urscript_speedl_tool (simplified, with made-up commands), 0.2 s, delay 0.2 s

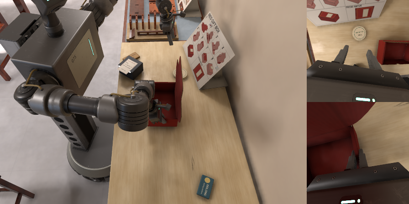R 51 951 556, 45 89 0, -2 2 -100, 9. L 103 774 985, 26 96 -9, -21 -4 -98, 56. Base. Camera 1028, 0 82 58, 100 0 0

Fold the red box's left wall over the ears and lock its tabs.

right: speedl(in_tool([-0.016, 0.001, 0.024, 0.00, 0.00, 0.00]), a=5)
right: rq_move(243)
left: speedl(in_tool([0.000, 0.000, 0.000, 0.00, 0.00, 0.00]), a=5)
left: rq_move(126)
set_base([0.000, 0.000, 0.00])
